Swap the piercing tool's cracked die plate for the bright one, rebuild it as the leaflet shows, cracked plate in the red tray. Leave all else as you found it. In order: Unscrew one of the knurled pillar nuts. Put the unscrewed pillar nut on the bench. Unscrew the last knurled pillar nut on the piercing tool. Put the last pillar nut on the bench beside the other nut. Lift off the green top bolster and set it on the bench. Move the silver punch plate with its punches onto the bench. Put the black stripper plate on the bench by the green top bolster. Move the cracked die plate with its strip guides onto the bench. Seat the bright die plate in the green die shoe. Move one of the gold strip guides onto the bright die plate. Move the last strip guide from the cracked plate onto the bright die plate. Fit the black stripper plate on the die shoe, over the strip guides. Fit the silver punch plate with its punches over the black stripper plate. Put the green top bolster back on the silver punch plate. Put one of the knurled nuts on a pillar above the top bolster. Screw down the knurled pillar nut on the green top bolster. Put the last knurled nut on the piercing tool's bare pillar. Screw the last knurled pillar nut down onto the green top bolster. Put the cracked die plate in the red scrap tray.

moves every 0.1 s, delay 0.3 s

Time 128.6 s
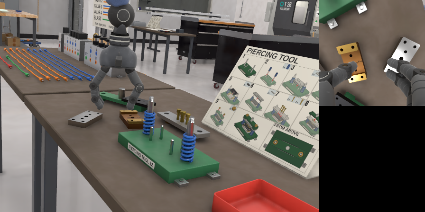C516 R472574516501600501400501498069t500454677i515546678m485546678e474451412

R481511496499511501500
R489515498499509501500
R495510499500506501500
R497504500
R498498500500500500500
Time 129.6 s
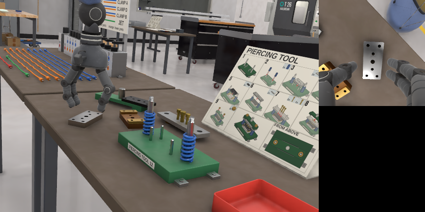C516 R454576511500600500405500532069t500454677i515545678m485546678e475454411

R498519500500499499500
R498510500
hold
R498499501500500500500
Rt500509500i500492500m500492500
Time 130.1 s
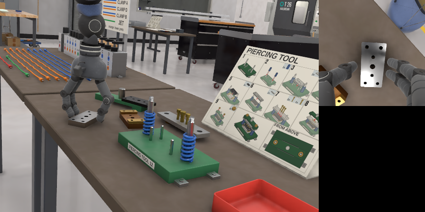C516 R454585511500600500405500531069t500454677i515545678m485546678e477460413

Rt500512500i500488500m500488500
Rt500512500i500488500m500488500
Rt500506499i500496500m500496500
Rt500518495i500487497m500487497
Rt500531489i500478494m500478494
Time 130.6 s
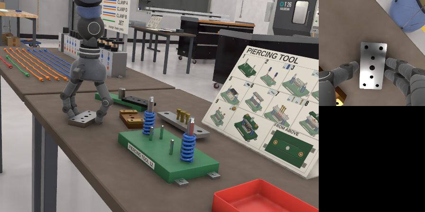C516 R454586511500600500405500531058t500460677i515540678m485540678e477461413

Rt500534486i500474492m500474492
Rt500536486i500472492m500472492
hold
Rt500534487
hold
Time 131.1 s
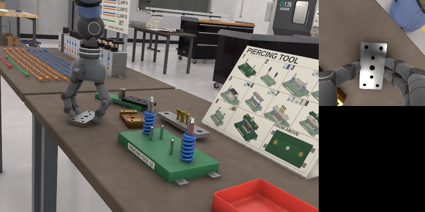C516 R454586511500600500405500531050t500464676i515537678m485536678e477461413

hold
hold
R499500500
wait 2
R499489500500498500500e498492499
R499477499500496500500
R503461497500493499500
R507449493500491499500
R514448489500489499500e493468477
R520452483500489500500e493471473
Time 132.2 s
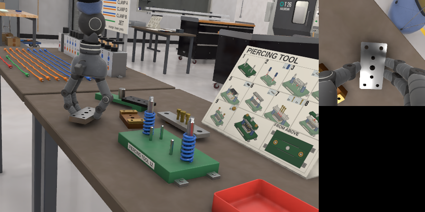C516 R454581511499600500404499527049t500465676i515537678m485536678e476458412

R527459478500488500500e495477468
R532465474500488500500e491471467
R535473471499488500500e488468469
R537477469499489500500e490476468
R539482467500489500500e494488466
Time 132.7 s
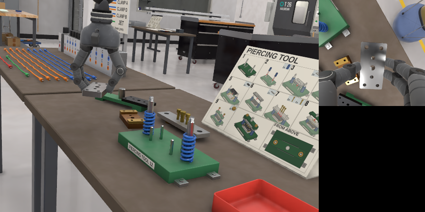C516 R464558502500600500400500507049t500465676i515537678m485536678e473443399

R540486467500488500500e497495467
R541489466500488499500e497497471
R541490466500488499500e497498473
R539490467500489499500e497499475
R539490467499489499500e497500478
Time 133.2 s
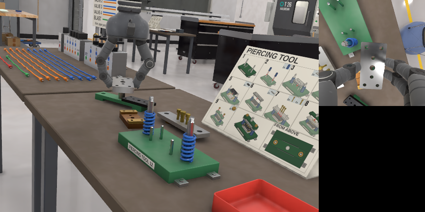C516 R484550485499600500401499485049t500465676i515537678m485536678e468433382

R539493468499489499500e498501481
R537498469500489499500e499503483
R530506475500491499500e501506488
R521515481500492499500
R512526490499492499500e510523496
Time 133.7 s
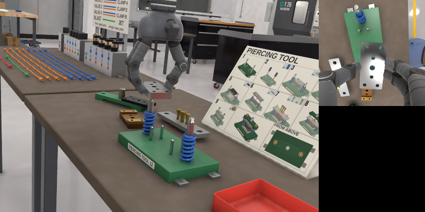C516 R505547466499600500406499465049t500465676i515537678m485536678e466432368

R505534495499491499500e512525500
R501534499500492499500e511522503
R499527501500493499500e508517503
R497514500e505511502
Re502505501
